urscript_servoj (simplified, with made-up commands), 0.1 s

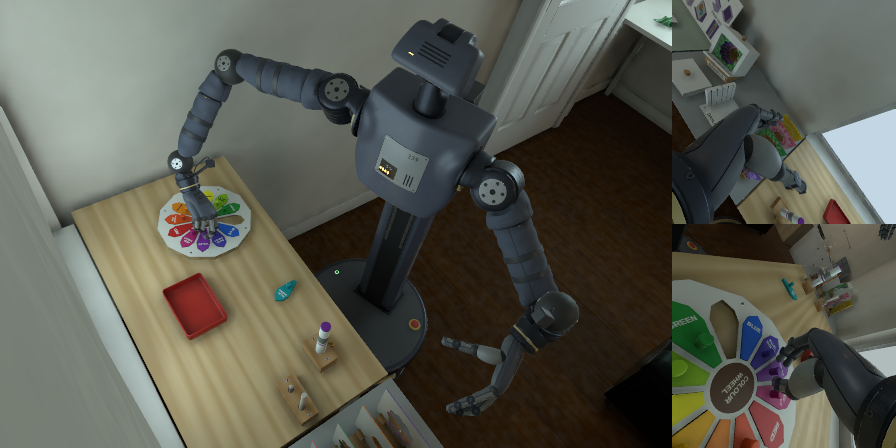R joints 59 82 -108 82 -20 45 36, 377 -454 45, 29 6 -95, 5 100 8, 22, tips 15 28 125, 24 66 126, 7 65 126, -9 40 66, -22 39 59. L joints 23 49 20 118 67 -90 89, 520 348 447, 42 -79 -45, -73 -59 35, 96, tips 15 12 123, 21 -106 124, 4 -106 125, -13 -107 122, -28 -104 102. Torso joints 748. Base. Camera 992 291 1317, -56 -28 -78, -57 81 12
right: servoj([1.0370, 1.4255, -1.8896, 1.4254, -0.3512, 0.7884, 0.6272])
right: rq_move(196)
right: set_thumb([0.015, 0.028, 0.125])
right: set_index([0.024, 0.066, 0.126])
right: set_middle([0.007, 0.065, 0.126])
right: set_ring([-0.009, 0.040, 0.066])
right: set_little([-0.022, 0.039, 0.059])
left: servoj([0.4046, 0.8495, 0.3441, 2.0659, 1.1696, -1.5661, 1.5487])
left: rq_move(0)
left: set_thumb([0.015, 0.012, 0.123])
left: set_index([0.021, -0.106, 0.124])
left: set_middle([0.004, -0.106, 0.125])
left: set_ring([-0.013, -0.107, 0.122])
left: set_little([-0.028, -0.104, 0.102])
set_torso([0.748])
set_base([0.000, 0.000, 0.0000])

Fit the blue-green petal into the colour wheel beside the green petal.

right: servoj([1.0753, 1.4852, -1.8820, 1.5100, -0.4196, 0.7611, 0.7239])
right: set_thumb([0.015, 0.027, 0.125])
right: set_ring([-0.010, 0.040, 0.066])
right: set_little([-0.021, 0.039, 0.059])
left: servoj([0.4039, 0.8494, 0.3452, 2.0663, 1.1701, -1.5663, 1.5485])
